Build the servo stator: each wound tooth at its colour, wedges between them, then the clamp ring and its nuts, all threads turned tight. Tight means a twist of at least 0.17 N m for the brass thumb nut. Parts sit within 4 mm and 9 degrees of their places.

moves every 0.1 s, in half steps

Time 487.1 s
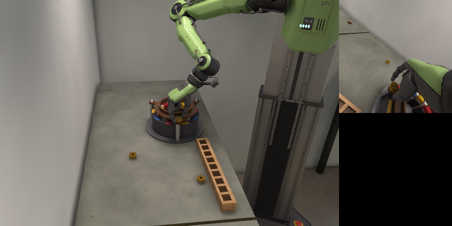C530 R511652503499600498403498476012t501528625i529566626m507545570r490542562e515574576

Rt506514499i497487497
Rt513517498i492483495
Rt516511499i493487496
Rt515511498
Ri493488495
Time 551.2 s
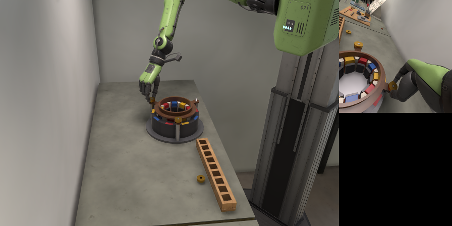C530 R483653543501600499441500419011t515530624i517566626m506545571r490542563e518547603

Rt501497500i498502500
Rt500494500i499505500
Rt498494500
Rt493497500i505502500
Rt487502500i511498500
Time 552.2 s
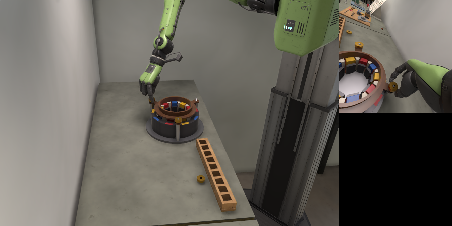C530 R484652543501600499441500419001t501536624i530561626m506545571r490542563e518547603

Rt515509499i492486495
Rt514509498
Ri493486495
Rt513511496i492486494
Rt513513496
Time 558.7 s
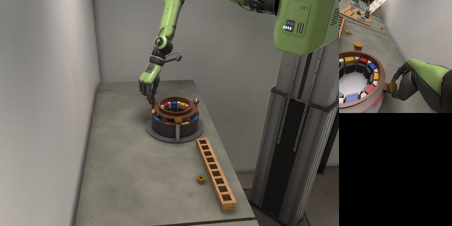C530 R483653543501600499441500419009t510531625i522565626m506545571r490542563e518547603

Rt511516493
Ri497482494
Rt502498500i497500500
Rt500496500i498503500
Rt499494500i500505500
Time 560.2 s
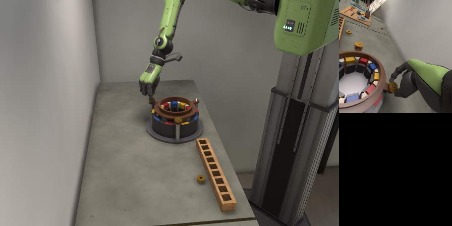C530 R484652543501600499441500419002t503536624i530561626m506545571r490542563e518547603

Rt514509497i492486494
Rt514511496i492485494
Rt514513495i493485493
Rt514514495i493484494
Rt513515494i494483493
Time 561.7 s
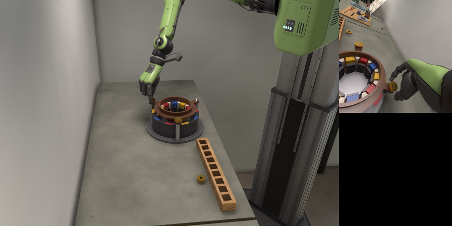C530 R484653543501600499441500419009t498530625i531564626m506545571r490542563e518547603

Rt508515499i495486497
Rt514517497i492482494
Rt514510498i492485495
Rt514509498
Rt514509498i492486495
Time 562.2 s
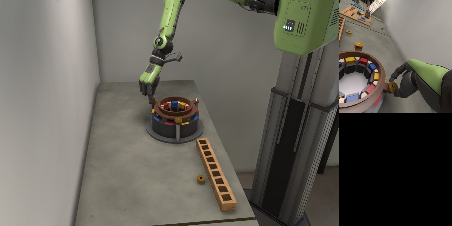C530 R483653543501600499441500419003t503535624i529561626m506545571r490542563e518547603

Rt513511497i492486494
Rt513512495i492485493
Rt514514494i493484493
Rt513515494i495483493
Ri496482494
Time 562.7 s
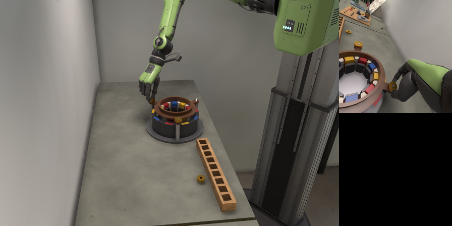C530 R483653543501600499441500419009t511531624i521565626m506545571r490542563e518547603

Rt509517494
Rt502498500i497501500
Rt500495500i499504500
Rt499494500i499504500
Rt496496500i503502500
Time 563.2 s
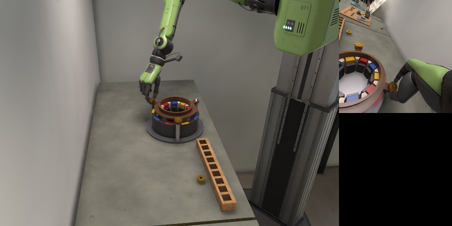C530 R484653543501600499441500419016t515526624i515569626m506545571r490542563e518547603

Rt490499500i509499500
Rt485505500i514495500
Rt485508500i514493500
Rt492510499i507492499
Rt503513499i498488498
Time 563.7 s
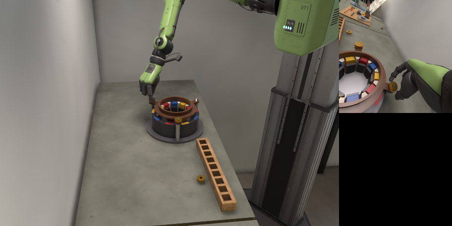C530 R484653543501600499441500419008t497531624i532563626m506545571r490542563e518547603

Rt512516498i492483495
Rt514516497i491482494
Rt514508499i493486495
Rt514508498i492487495
Rt514509497i492486494
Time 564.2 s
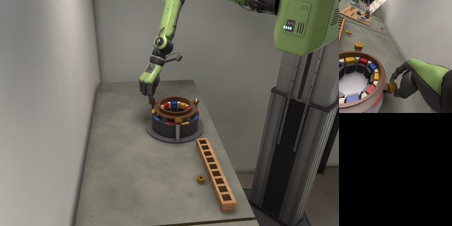C530 R484652543501600499441500419004t503534624i527562626m506545571r490542563e518547603

Rt514511496
Rt514513495i494484493
Rt513514495i494484494
Rt513515494
Ri496482494
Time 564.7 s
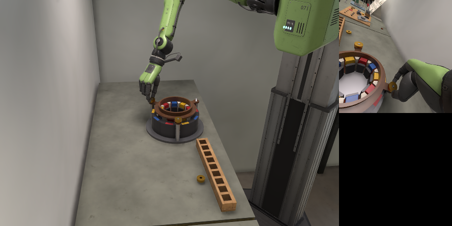C530 R483653543501600499441500419009t510531624i519565626m506545571r490542563e518547603

hold
Rt504496500i497503499
Rt503493501i499505500
Rt501494501i501505500
Rt494497500i506502500
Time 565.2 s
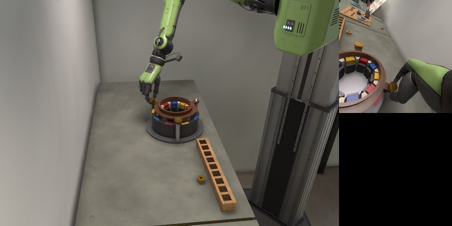C530 R484653543501600499441500419018t513525624i516570626m506545571r490542563e518547603

Rt487503500i512497500
Rt485507500i515493500
Rt490509500i511492500
Rt499511500i502490499
Rt509515498i494485496
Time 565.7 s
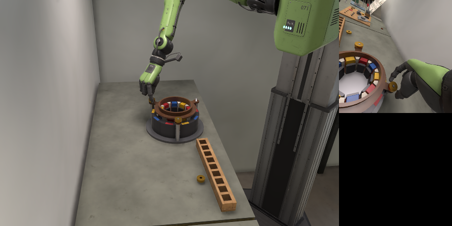C530 R484653543501600499441500419004t499535624i531562626m506545571r490542563e518547603

Rt513517497i490482494
Rt514509498i492486495
hold
Rt514509498i493486495
Rt515510497i493486494
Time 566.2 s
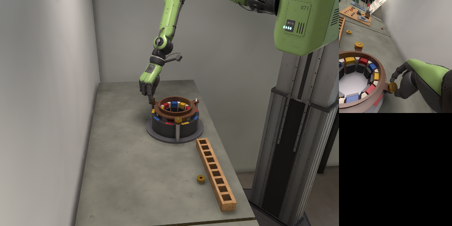C530 R483652543501600499441500419003t502536623i527562626m506545571r490542563e518547603

Rt515511496i492485493
Rt516511495
Rt516512496i494484494
Rt516513495i496483494
hold
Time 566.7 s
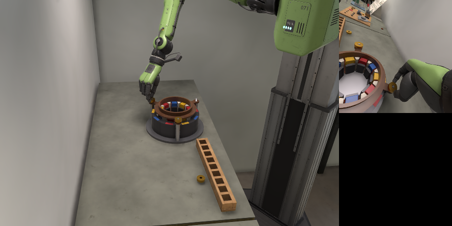C530 R483652543501600499441500419005t506534622i518565626m506545571r490542563e518547603

Rt510511497i498485495
Rt508500500i499495498
Rt507490502i499505500
Rt507489502i499506500
hold
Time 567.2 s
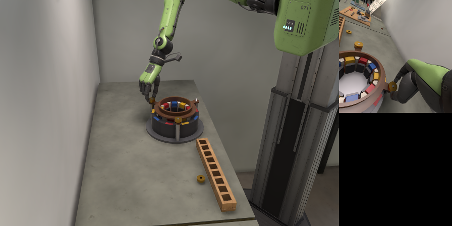C530 R484653543501600499441500419016t514526624i515569625m506545571r490542563e518547603

hold
hold
hold
Rm500500501
Rm500499503r500499503
Rm500499504r500498504
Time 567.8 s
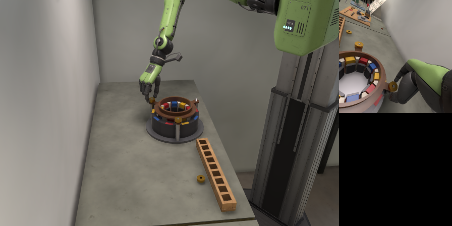C530 R484653543501600499441500419019t515523624i515571625m506545571r490542563e518547603

hold
R500506500e501508503
R501512498e501514503
hold
hold
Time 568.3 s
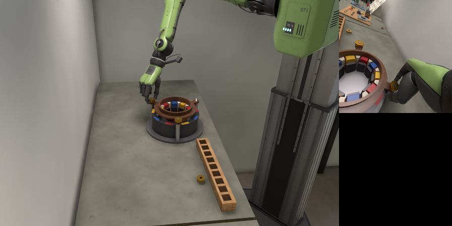C530 R484654543501600499441500419019t515523624i515571625m506544575r490540566e518549603

R500500500
hold
R500500500
Ri500499500
R501500498499500502500t500504500i500495500
R501498496501500503500
R503498497501500503500t500504500i500495500
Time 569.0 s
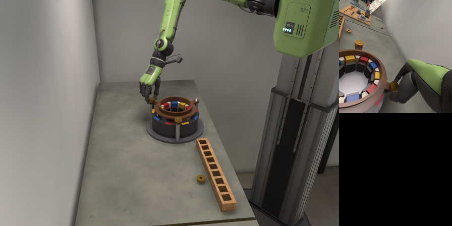C530 R484654543501600499441500419016t515525624i515569625m506544575r490540566e518549603

Rt500504500i500495500
Rt500501500i500498499
Rt502516495i503482494m500500498r500501498
Rt504531488i506469486m500500497r500500497
Rt505539482i507461480
Rm500500497r500500497
Ri508462480m500500497r500500497
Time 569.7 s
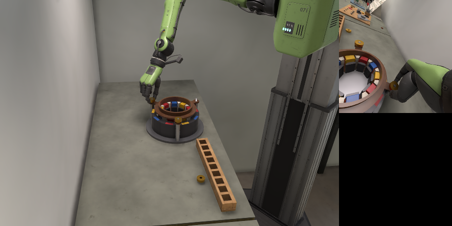C530 R484654543500600500441500419010t515529624i516565625m507544572r490540563e518549604

Rm500500497
Rm500500497r500500497
hold
R501500498500506500500t507537482m500500497r500501497
R501500498498514499500
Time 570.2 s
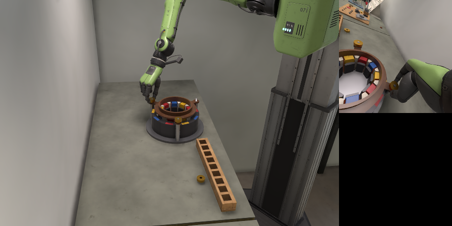C530 R484654543500600500438499421010t513530624i515565625m507544567r490541559e518549604

R501498498497522497500m500500497r500501498
R501498498497526497500
R500498500499528497500m500500497r500501498
R500498500499530497500
R499498502497528497500
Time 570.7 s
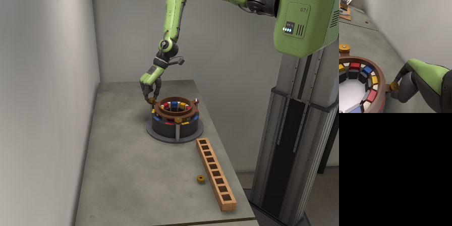C530 R484654543502600497421500438009t511530623i516564625m507544563r490542556e517548603

R499498502496526499500
R499498502498526499500t512537482i507462481m500501500r500501500
R499498502501526498500
R499500502502524501500
R499500502503520503500t514537482
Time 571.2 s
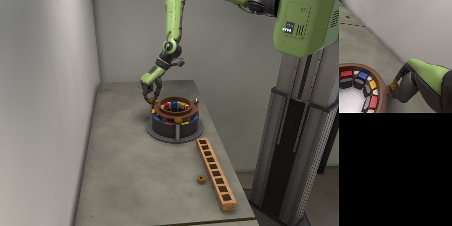C530 R484654543503600495410500457009t509531623i517565625m507545563r490543556e515546598

R499500502503518503500
R499500502501516503500
R499500502502512501500t516537482i506463481
R499500502502508501500
R499500502500506500500
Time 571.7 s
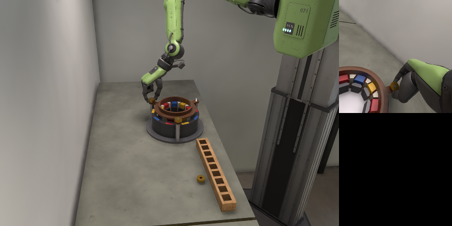C530 R484654543501600496406499466009t509530623i517564625m507545563r490543556e512544593

Rt517538481
hold
hold
R502500501500500500500t518538481
hold
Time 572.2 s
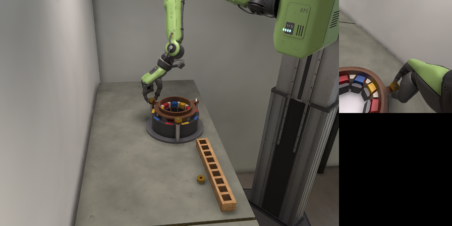C530 R484654543501600495406499466009t509530623i517564625m507545563r490543556e512544593

hold
Rt518538480
Rt515532486i504468485
Rt507513497i501488497
Rt500499500i500501500
Rt500498500i499502500
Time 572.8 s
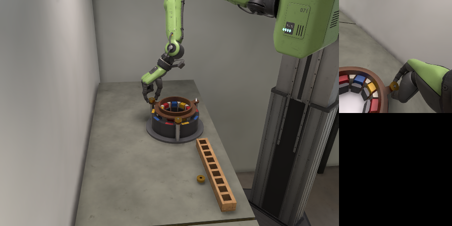C530 R484654543501600495406499466012t509529624i517566626m507545563r490543556e512544593

Rt500497500i499503500
R500500500t501496500i500503500
Rt503492500i499507500m500499505r500498504
Rt504494501m500498507r500497506
Ri499502500m500498508r500497507
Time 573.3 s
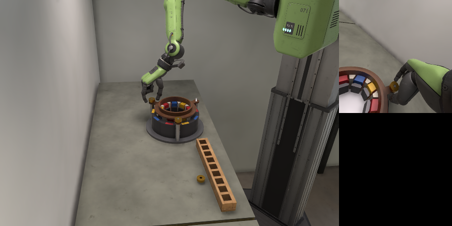C530 R484654543501600495406499467022t513521624i516574626m507543568r490541560e512544593

Rt503500501i499499500m499500506r500499506
Rm499501504
Rm500501503r500500503
Rm500500502
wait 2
R500496500e500496500
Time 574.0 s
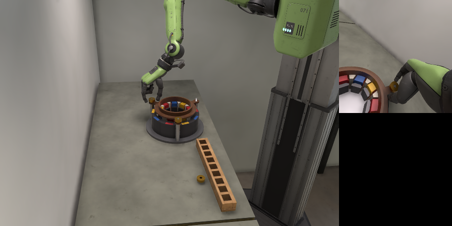C530 R484654543501600495406499467021t515521625i515572626m506543574r490540566e512544593

R500482500e500484500
R500468500e500468500
R503458499e500460500
R503462499e500462500
R500476500e500476500
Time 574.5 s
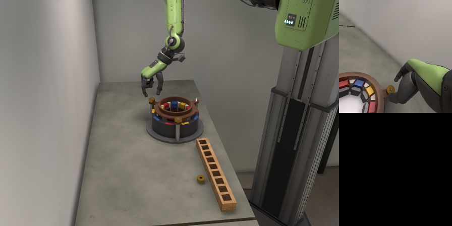C530 R484647543501600495406499467021t515521625i515572626m506543574r490540566e512536592

hold
R500500500
hold
hold
hold
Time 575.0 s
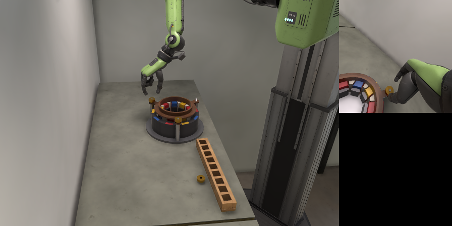C530 R484645543501600495406499467021t515521625i515572626m506543574r490540566e512535593

B500500506
B501500517
B502500530
R500500496 B503500541
B504500552
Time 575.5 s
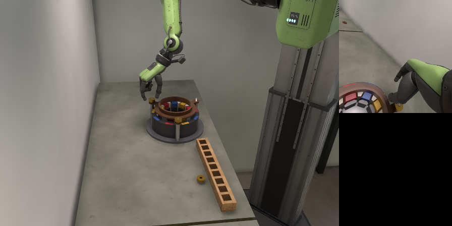C530 R483645531501600495409499459021t515521625i515572626m506543574r490540566e507535583

B505500561
R501500498 B505500567
R501498498 B505500573
R501498498 B505500577
B505500579
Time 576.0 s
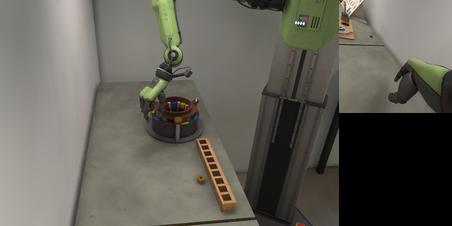C530 R488645492502600496422499438021t515521625i515572626m506543574r490540566e497535548

B506500578
B506500576
B505500572
B504500566
B504500558
